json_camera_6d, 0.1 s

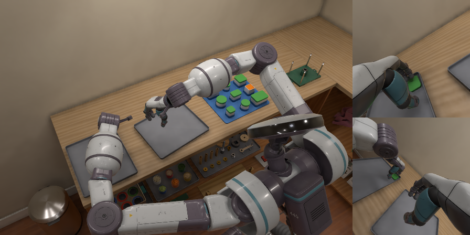R -91 11 1382, 1 65 76, -76 -48 43, 53, tips 21 21 153, 34 95 155, 9 95 154. L -340 85 1514, 1 65 76, 57 62 -54, 59, tips 21 -18 153, 34 -98 155, 9 -97 154. Base. Camera 1248, -1 -65 -76
{"right": {"position": [-0.091, 0.011, 1.382], "rotation": [-0.644, 0.584, -0.495, -0.765, -0.481, 0.428], "gripper": 0.053, "thumb": [0.021, 0.021, 0.153], "index": [0.034, 0.095, 0.155], "middle": [0.009, 0.095, 0.154]}, "left": {"position": [-0.340, 0.085, 1.514], "rotation": [0.820, -0.441, 0.363, 0.572, 0.618, -0.540], "gripper": 0.059, "thumb": [0.021, -0.018, 0.153], "index": [0.034, -0.098, 0.155], "middle": [0.009, -0.097, 0.154]}, "base": [0.000, 0.000, 0.000]}

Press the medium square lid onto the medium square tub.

{"right": {"position": [-0.091, 0.011, 1.382], "rotation": [-0.644, 0.584, -0.495, -0.765, -0.481, 0.428], "gripper": 0.054, "thumb": [0.021, 0.021, 0.153], "index": [0.034, 0.094, 0.155], "middle": [0.009, 0.095, 0.154]}, "left": {"position": [-0.353, 0.081, 1.517], "rotation": [0.788, -0.474, 0.393, 0.616, 0.602, -0.508], "gripper": 0.059, "thumb": [0.021, -0.018, 0.153], "index": [0.033, -0.097, 0.154], "middle": [0.009, -0.098, 0.155]}, "base": [0.000, 0.000, 0.000]}
